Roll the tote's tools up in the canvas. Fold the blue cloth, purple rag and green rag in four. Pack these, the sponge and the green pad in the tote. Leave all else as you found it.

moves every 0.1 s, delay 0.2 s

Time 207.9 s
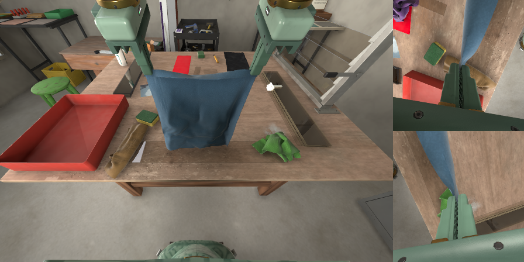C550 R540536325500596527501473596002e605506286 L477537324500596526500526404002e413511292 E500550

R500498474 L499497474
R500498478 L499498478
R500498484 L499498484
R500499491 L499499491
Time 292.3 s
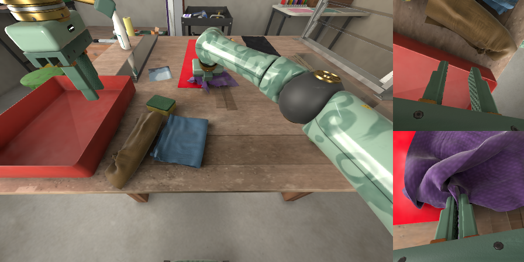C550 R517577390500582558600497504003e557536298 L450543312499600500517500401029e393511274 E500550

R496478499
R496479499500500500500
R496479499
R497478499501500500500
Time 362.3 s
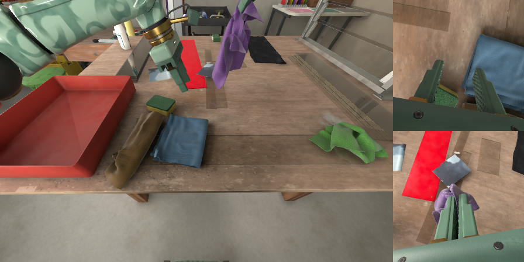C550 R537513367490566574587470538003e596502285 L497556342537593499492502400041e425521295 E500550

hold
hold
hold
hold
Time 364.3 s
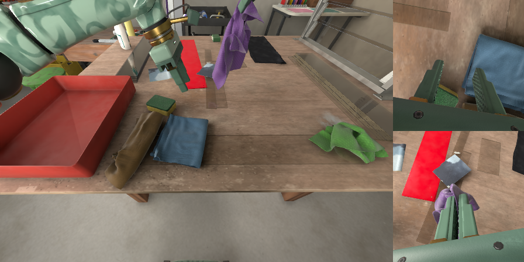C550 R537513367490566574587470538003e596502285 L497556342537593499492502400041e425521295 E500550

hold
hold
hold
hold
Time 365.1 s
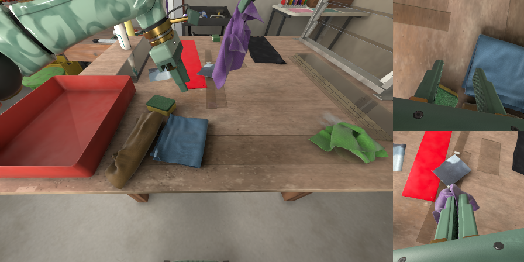C550 R537513367490566574587470538003e596502285 L497556342537593499492502400041e425521295 E500550

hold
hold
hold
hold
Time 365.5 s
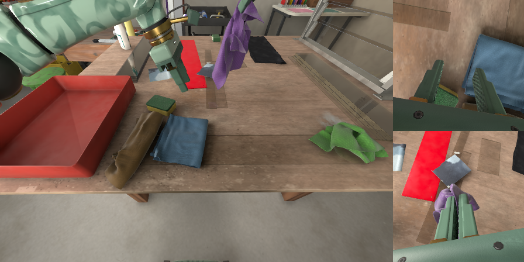C550 R537513367490566574587470538003e596502285 L497556342537593499492502400041e425521295 E500550

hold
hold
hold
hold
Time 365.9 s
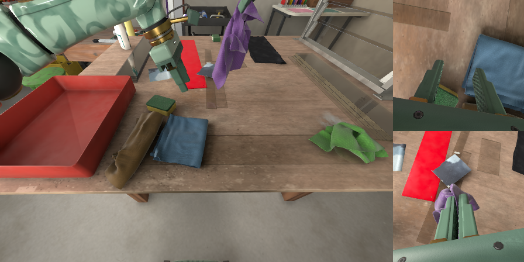C550 R537513367490566574587470538003e596502285 L497556342537593499492502400041e425521295 E500550

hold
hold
L500499500
L500499503501497500500
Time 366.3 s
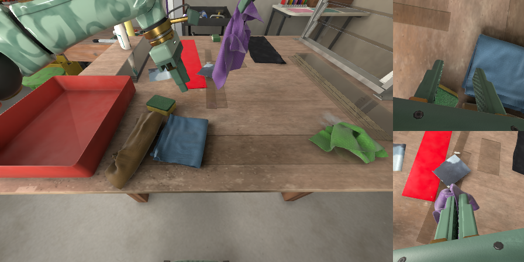C550 R537513367490566574587470538003e596502285 L497556342537593499492502400041e425521295 E500550

L501500507502493500503
L500501511503488500500
L500502514503485500500
L500502516504483499500
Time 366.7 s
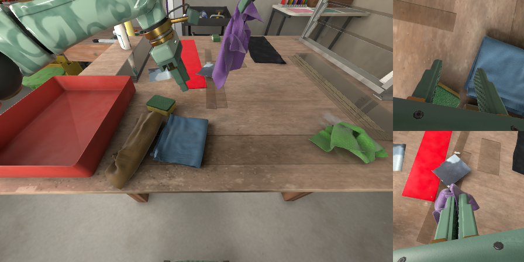C550 R537513367490566574587470538003e596502285 L497556344537593503498504400044e425521295 E500550

L500502517504483499504e501496500
L499502517504483500500e501495499
L500502517504483500503e504494500
L500502516504483499500
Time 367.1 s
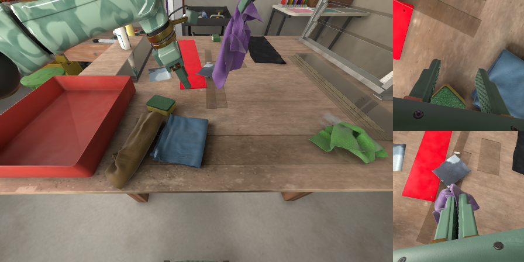C550 R537513367490566574587470538003e596502285 L497558352534592517525509404048e425519295 E500550

L500501516504483499500
L499501516504483500500
L499501517504483500504
L499502516504483500500
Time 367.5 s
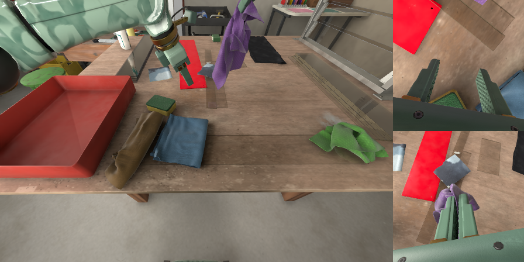C550 R537513367490566574587470538003e596502285 L497559358530591529545513412051e427518295 E500550

L499502516504483499503
L499503516504483500500
L499503516503483500500
L500503515504483499500
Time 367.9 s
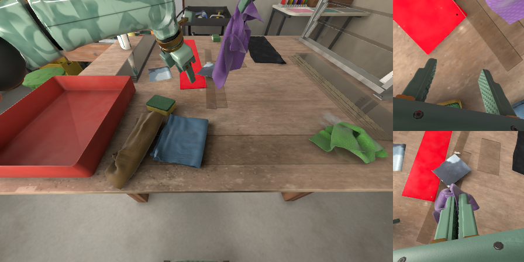C550 R537513367490566574587469538003e596502285 L496560366521589541568517428058e432516296 E500550

L500503515504484498505
L501505515504484497500
L502507516505485495503
L503507516505485494500
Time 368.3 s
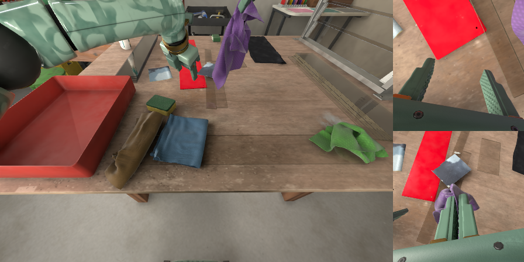C550 R537513367490566574587469538003e596502285 L496562373512587549583518448063e438517297 E500550

L502507516505485493500e511502501
L503508515505485493500
L503508515506485494505
L504509515506485494500
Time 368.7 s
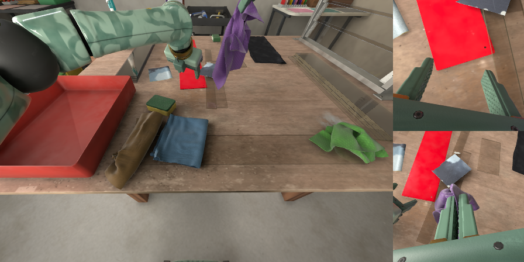C550 R537513367490566574587470538003e596502285 L497565379508583556593514466066e441518297 E500550

L503509515506485493500
L503508513505485493500
L502509512505486494504
L503512512504488495500
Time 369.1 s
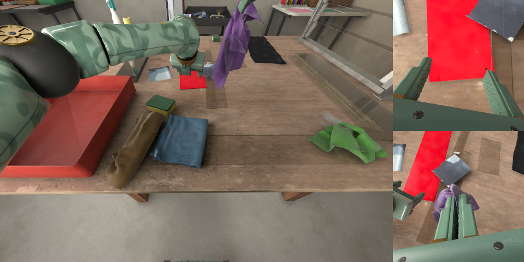C550 R537513367490566574587470538003e596502285 L498569386503577563599506488071e447521298 E500550

L503517513503491496500
L503518510
L502516506
L500509502
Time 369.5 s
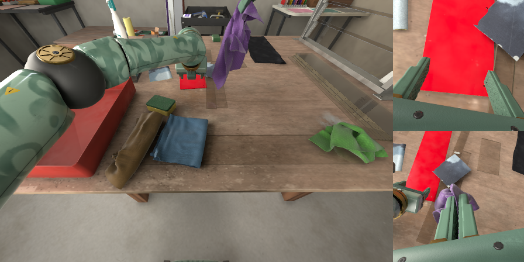C550 R537513367490566574587470538003e596502285 L500576392497575567600500504075e457528298 E500550

L500503500
hold
hold
hold
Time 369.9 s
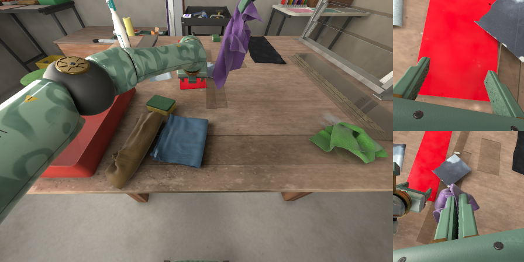C550 R537513367490566574587470538003e596502285 L500579392498574567600500503075e458530298 E500550

hold
hold
L500501499
L500502499
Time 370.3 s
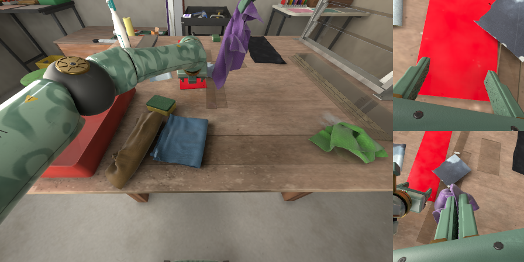C550 R537513367490566574587470539003e596502285 L500579392498574567600500503075e458530298 E500550

L500503500
L500503500
L500504499
L500503499
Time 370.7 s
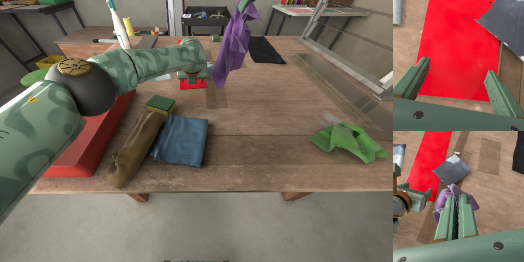C550 R537513367490566574587470538003e596502285 L500580393498574567600500503075e458531298 E500550

L499503499
L500503499
L500503499
L500503500
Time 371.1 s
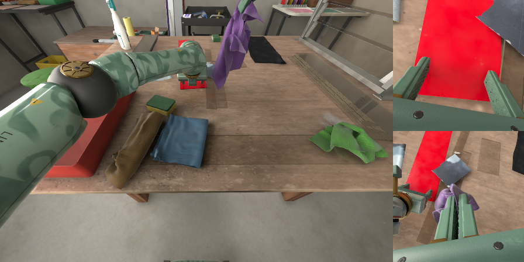C550 R537513367490566574587470538003e596502285 L500582392497574567600500503075e458532298 E500550

L500503500
L500499499
hold
hold
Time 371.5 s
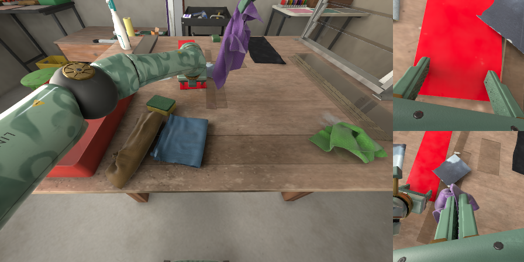C550 R537513367490566574587469538003e596502285 L500583393498574567600500503075e458533298 E500550

hold
hold
hold
hold
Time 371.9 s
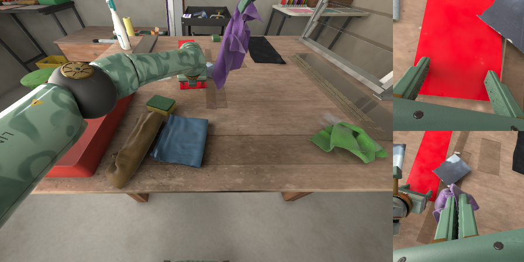C550 R537513367490566574587470538003e596502285 L500583392498574567600500503075e458532298 E500550

hold
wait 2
L500500500
L500502500
L500505500
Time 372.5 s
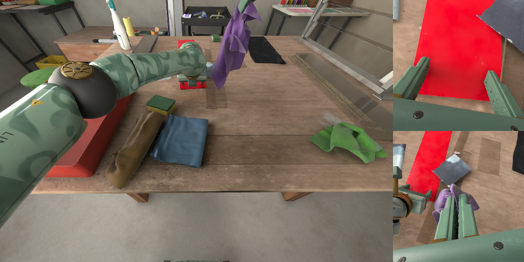C550 R537513367490566574587470538003e596502285 L500583392498574567600500503075e458532298 E500550

L500507499
L500508499
hold
hold
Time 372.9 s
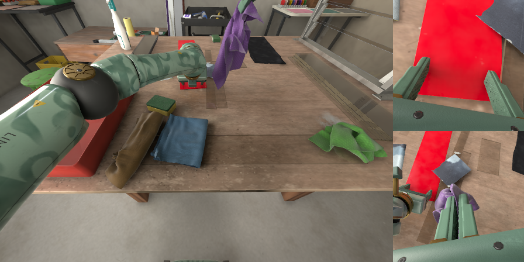C550 R537513367490566574587469538003e596502285 L500583393498573568600500503075e458533298 E500550

hold
hold
L499508500
L499508500499501500500
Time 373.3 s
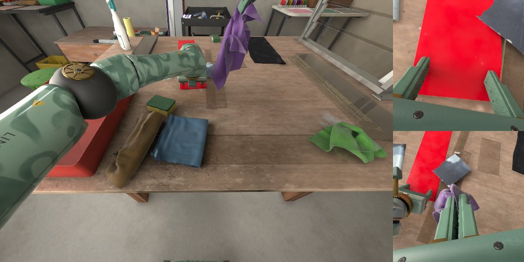C550 R537513367490566574587469538003e596502285 L500583393498573568600500503075e458533299 E500550

L498508501499502500500
L498508501498503500500
L498508501498503500500
L499508501499503500500
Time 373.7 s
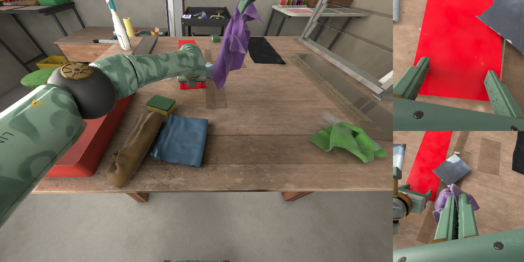C550 R537513367490566574587469538003e596502285 L500583393499573568600500502075e457533299 E500550

L499508502499503500500
L498508502499503500500
L498508502499503500500
L498508501499503500500
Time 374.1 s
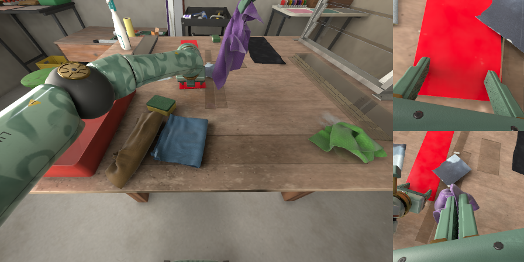C550 R537513367490566574587469538003e596502285 L499583394501573568600500499075e456533299 E500550

L498508501498503500500
L498508502498503500500
L499508502499503500500
L499509502499503500500
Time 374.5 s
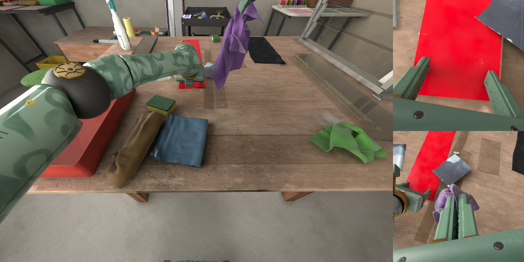C550 R537513367490566574587469538003e596502285 L499583394503574568600500495075e455533299 E500550

L498509501499503500500
L498508501499503500500
L498508502499503500500
hold
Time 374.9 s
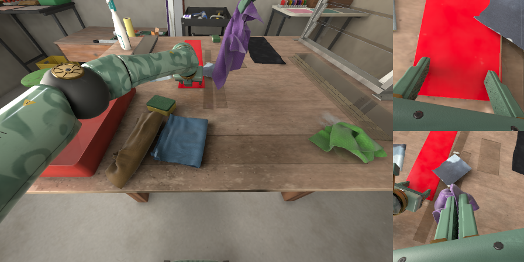C550 R537513367490566574587469538003e596502285 L498583394505573568600500493075e454533299 E500550

L499508501499502500500
hold
hold
hold
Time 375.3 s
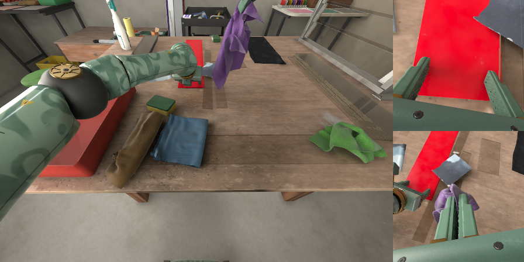C550 R537513367490566574587469538003e596502285 L498583395506573568600500491075e453533299 E500550

R502500499 L499502500
R505500496 L499494498
R509500491499498498500 L499485495499502501500
R513498486499496496500 L500477492499502501500
R516498484497493493500 L500479491498503502500
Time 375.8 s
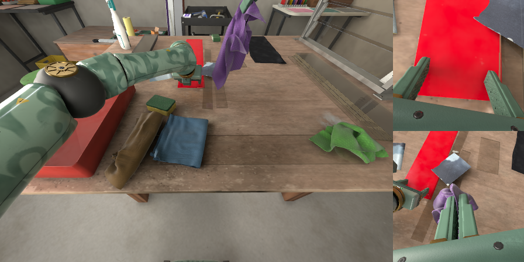C550 R538513365490566574587469539003e597502284 L498582394507574567599500490075e452532299 E500550

R516500484496490491500 L501486492497504503503
R517500485495489489500 L500490493497505504500
R518499484495489488500 L500489492497505504503
R517499482495489489500 L500489491497504504500
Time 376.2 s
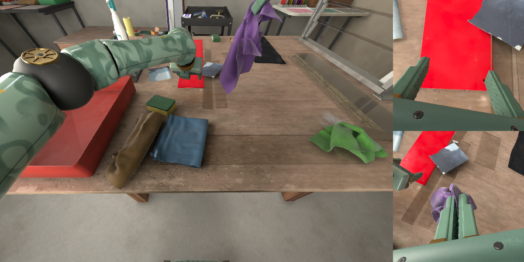C550 R545513359489570570578462550003e603502281 L498574391507576565599503485078e449528299 E500550

R518499482495489489500 L499489491497504504500
R518499483495489489500 L500489491497504504500
R518499484495489489500 L500488491497505504500
R518499483495489489500 L500488491497505504500
